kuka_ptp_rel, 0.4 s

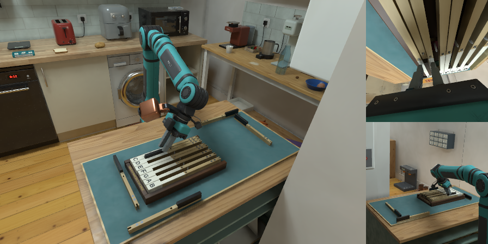R joints -1 3 100 -35 74 90, 705 -107 963, 10 -55 -83, 98 18 0, 20. Camera 1342 -302 1520, -77 33 -55, 36 93 4

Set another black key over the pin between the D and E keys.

PTP_REL {A1 -0.51, A2 -0.53, A3 -1.27, A4 0.30, A5 1.25, A6 -1.50}
GRIP(19.3)
